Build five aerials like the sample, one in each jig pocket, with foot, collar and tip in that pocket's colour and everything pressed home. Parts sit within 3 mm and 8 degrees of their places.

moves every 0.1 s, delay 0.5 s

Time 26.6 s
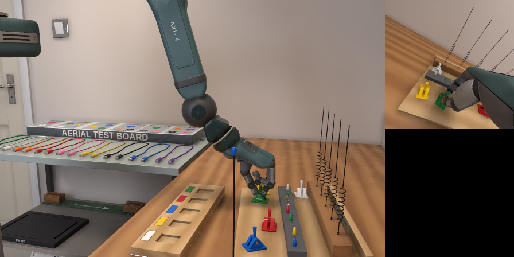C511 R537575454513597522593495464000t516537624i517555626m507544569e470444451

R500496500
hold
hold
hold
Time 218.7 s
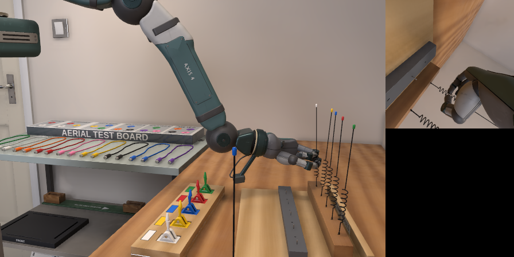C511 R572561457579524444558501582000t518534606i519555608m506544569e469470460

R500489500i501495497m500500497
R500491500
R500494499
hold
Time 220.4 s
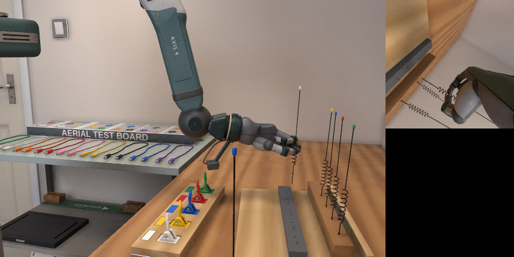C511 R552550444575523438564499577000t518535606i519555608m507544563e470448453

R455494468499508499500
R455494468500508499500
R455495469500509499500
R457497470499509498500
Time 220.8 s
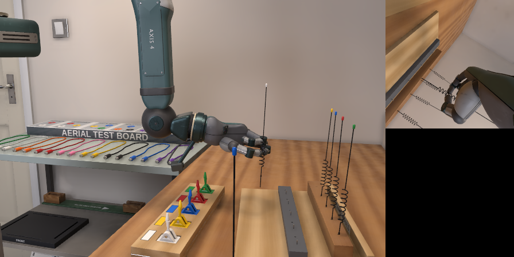C511 R532547431570522432570498571000t518535606i519555608m507544563e469443445

R460500472499509499500
R467502477500508500500
R473504481500507500500
R477505484499506499500
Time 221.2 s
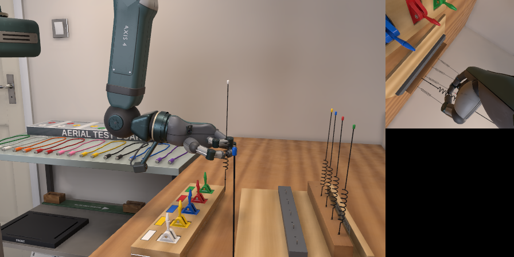C511 R512545418561522424578497562000t518535606i519555608m507544563e467442435

R482504487499505500500
R490502492500503500500
R496501497
hold
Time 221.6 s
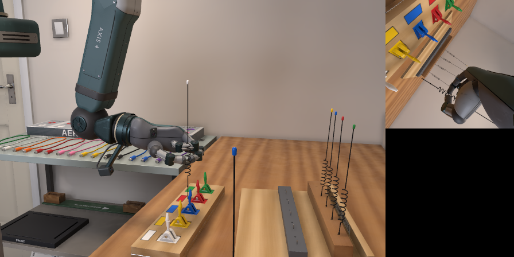C511 R496545407552521417585497553000t518535606i519555608m507544563e464445426

hold
R500501499
R501502499
R501503499
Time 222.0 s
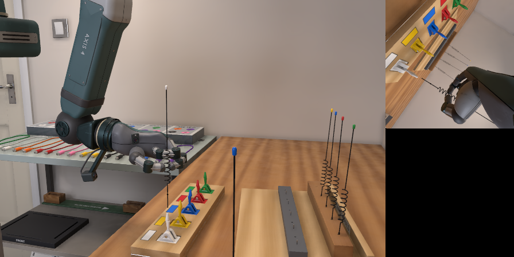C511 R489546403548521415588496548000t518535606i519555608m507544563e463447423

R501503500
R500503500
R500503500
R500503500
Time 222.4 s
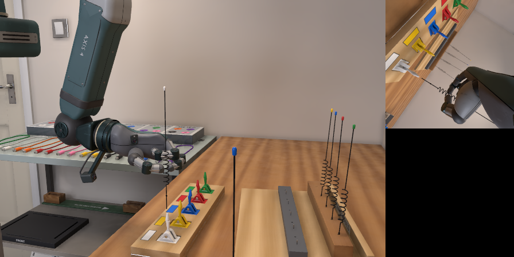C511 R489547403548520414588496548000t518535606i519555608m507544563e463448423

R500503500
hold
hold
hold
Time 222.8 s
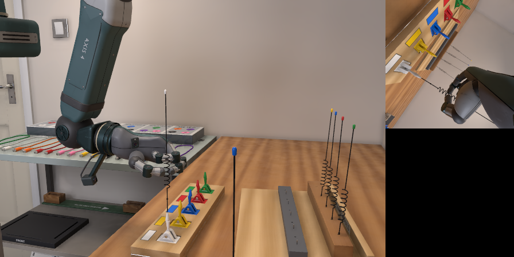C511 R490548403548520414588496548000t518535606i519555608m507544563e463449423

hold
hold
hold
hold
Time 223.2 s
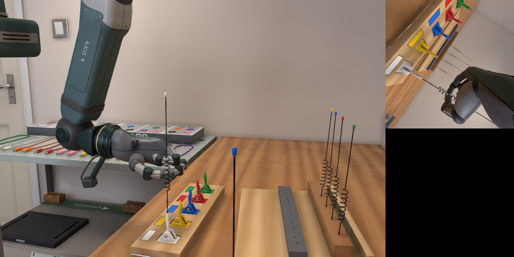C511 R490549403548520414588496548000t518535606i519555608m507544563e463450422

R500501500
R500503500t501503499m500501500
R500503500
R500502500
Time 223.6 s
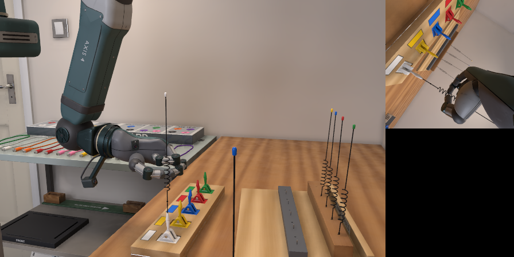C511 R490549403548520414588496548000t518535606i519555608m507544563e463450422

R500502500
R500500500
R500498500
hold
hold
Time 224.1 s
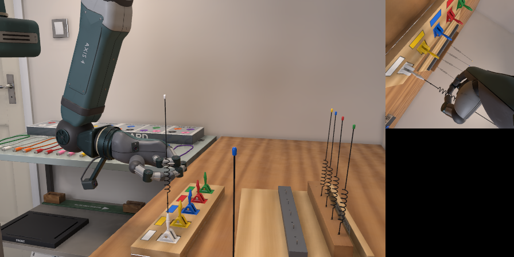C511 R490550403548520414588496548000t518534606i519555608m507545563e463451422

R501501499
R501502499
R500503500
R499504500
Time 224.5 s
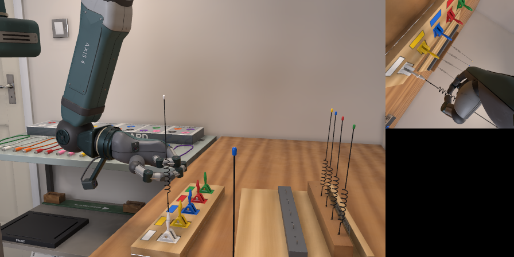C511 R490550403548521414588496548000t518534606i519555608m507545563e463451422

R500505500
R500505500
hold
R500502500
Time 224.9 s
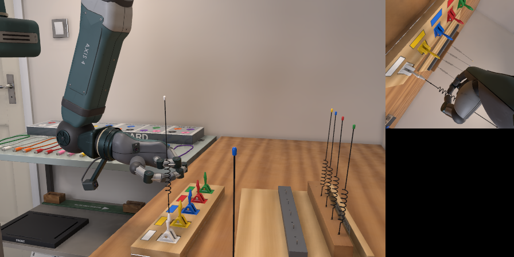C511 R490550402547520414588496548000t518534606i519555608m507545563e463451422

R500502500
hold
hold
R500501500
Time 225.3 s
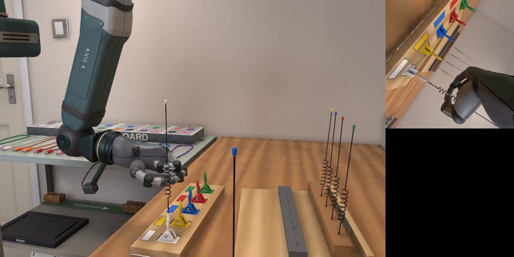C511 R490552402547520414588496548000t518534606i519555608m507545563e463453422

R500502500
R500503500
R500503500
R500502500
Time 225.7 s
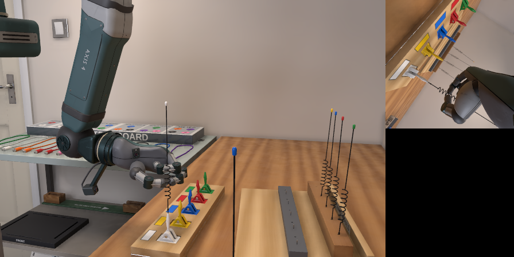C511 R490553402547520414588496548000t518534606i519555608m507545563e463454422

hold
hold
Rt501508496i501491494m500500501
R500501499t502514493i502486491
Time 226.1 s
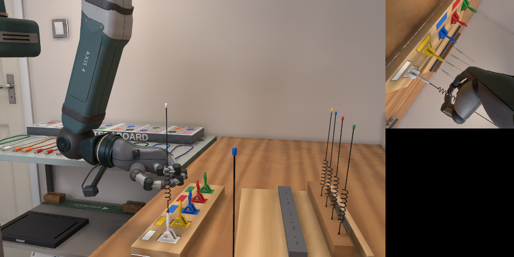C511 R490554402547520414588496548000t518534606i519555608m507545563e463455422

R501503499t503517491i504484489
R501504499500500500500i504483488
R500506499t503517491m500500499
R500507499
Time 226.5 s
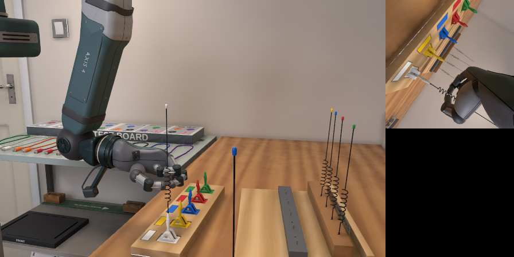C511 R490554402547521414588496548000t518534606i519554608m507545563e463455422

R500508500
R500509500
Rt504517490
hold
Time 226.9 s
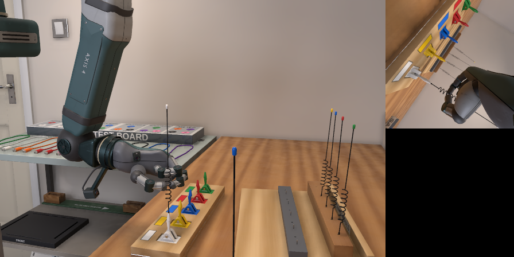C511 R490555402547520414588496548000t517535606i519554608m507545564e463456422

R500503500
R500500500
hold
hold
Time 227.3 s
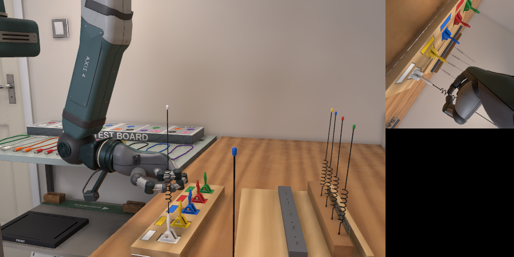C511 R490556402547520414588496548000t515536606i519554608m507545563e463457422

hold
Rt502509496i502491495
Rt499500500i500499500
Rt500498500i499502500
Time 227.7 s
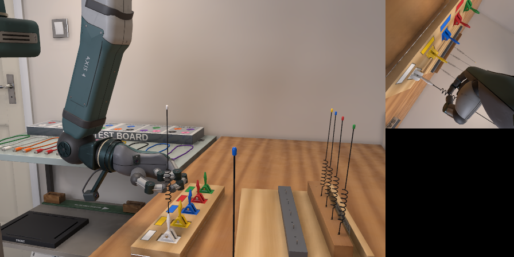C511 R490556402547521414588496548000t515536606i519554608m507545563e463457422

Rt500496500i499504499
Rt500490500i498512499m500499503
Rt501487501i498515499m500500506
Rt502494501i499510500m500500506
Rt502499500i500503500m500500506
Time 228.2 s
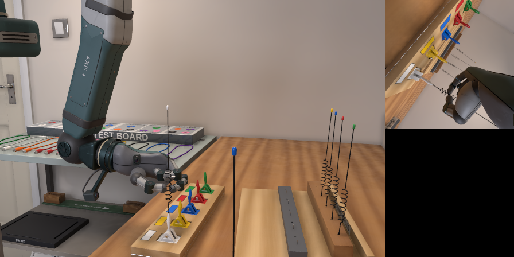C511 R490556402547521414588496548001t514535606i519556609m507545563e463457422

Rm500499505
Rm500499504
R498499504
R493498512500498500500
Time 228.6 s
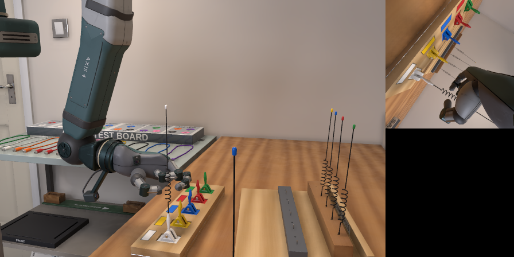C511 R490556402547520414588496548019t515523607i517570608m507544568e463457422

R495495519500496500500m500500501
R504491521500495500500
R518487521500493501500
R532484520500493501500
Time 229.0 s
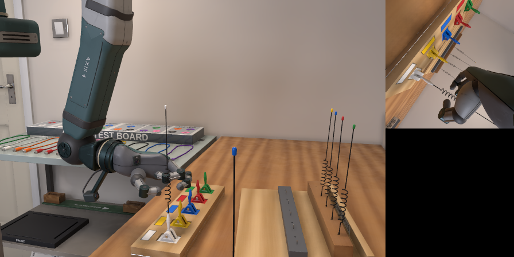C511 R490556403548520414588496548017t517525606i517569608m507543573e463457423

R541485520500492501500
R545491520500493501500
R546496519500493501500
R547499519500493501500
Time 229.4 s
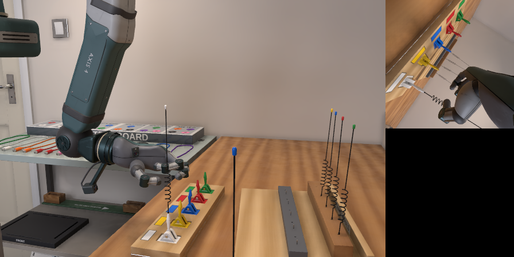C511 R494551412555521419583497556016t517525606i517569608m507543574e466453429

R548500520500494501500
R547501520501494501500
R546502520501495501500
R546504519500495501500
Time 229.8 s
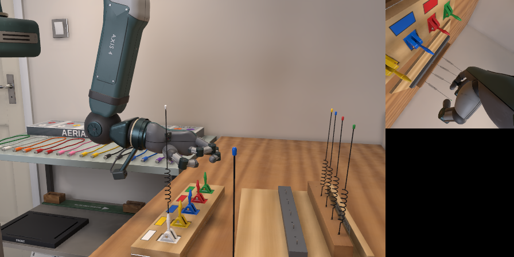C511 R511548419562521425578498563016t517525606i517569608m507543574e468445437

R547504519500495501500
R547503520500495501500
R547503520500496501500
R547503520501496501500
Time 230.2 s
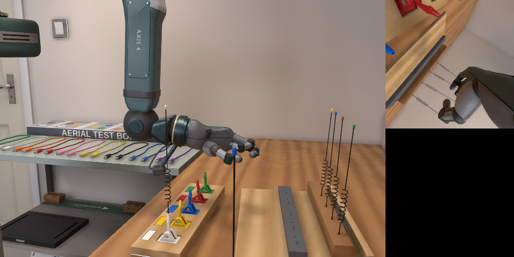C511 R532548427568522430572499569016t517525606i517569608m507543574e469445444

R542509518501497502500
R536517516500497501500
R525523512
R511525507
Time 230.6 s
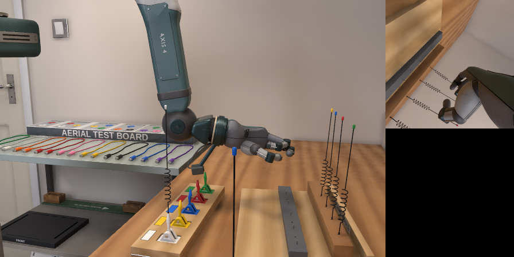C511 R553550435572522434567500574016t517525606i517569608m507543574e470450450

R502519503
R499508502
hold
R499501501500500501500
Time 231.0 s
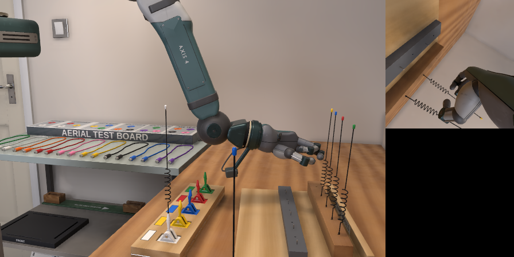C511 R569556441574523437564501576016t517525606i517569608m507543574e470462453

hold
hold
R502500498t501505500i500495500
R505500496
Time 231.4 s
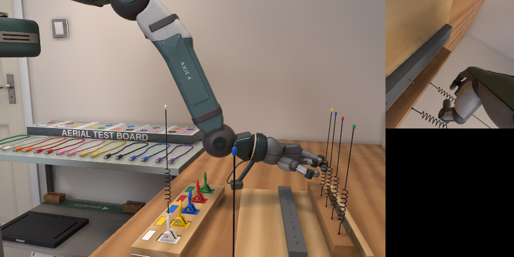C511 R570561442574524438564501577016t517525606i517569608m507543574e469468453

R504500496i501495500
R502500498i500495500
R500500499500500500500t500501500i500495500
Rt500502500i500495500
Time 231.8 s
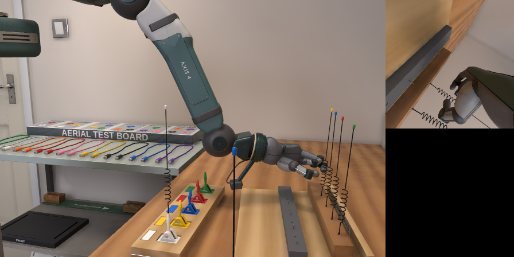C511 R570561442574524437564501577015t517526606i517568608m507543574e469468453

Rt500503500i501495500
Rt500504500i501495500
Rt500504500i501495500
Rt500504500i500500499
